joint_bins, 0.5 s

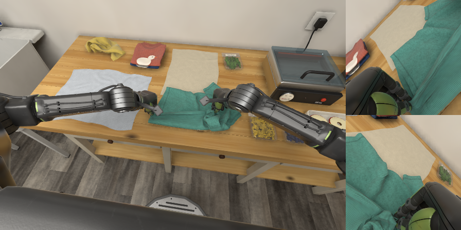R joints 54 38 -72 107 31 -71 58, 511 -109 886, 0 0 -100, 98 19 0, 0, tips 15 43 124, 23 53 127, 3 48 126, -13 47 121, -28 49 110. L joints 60 50 -85 116 32 -61 64, 469 151 873, -1 -1 -100, -97 24 0, 0, tips 17 -45 125, 21 -57 127, 4 -45 125, -12 -47 122, -28 -49 110. Torso joints 469. Base. Head 8 56. Camera 106 10 1426, 55 8 -83, 14 -99 0

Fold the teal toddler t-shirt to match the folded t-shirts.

126 126 128 122 125 131 129 0 128 128 128 128 128 128 128 128 128 128 128 128 128 128 128 127 127 128 126 127 130 128 0 128 128 128 128 128 128 128 128 128 128 128 128 128 128 128 128 128 128 128 128 128
